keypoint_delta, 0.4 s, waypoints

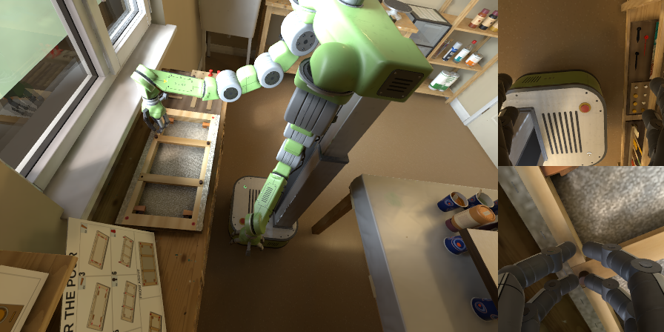R -297 784 712, 0 100 0, 91 1 -42, 5, tips 19 -12 146, 18 9 147, -18 11 146, -18 -10 146. L 142 1064 298, 0 100 0, -99 0 16, 126, tips 18 74 147, 18 -74 147, -18 -74 147, -18 74 147. Base. Camera 1636, 12 82 56, 99 -14 0

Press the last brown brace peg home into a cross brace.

R522489592484500510515500488t500492500i500511500m500509501r500491501 L501500501500499499500499499 B500500500
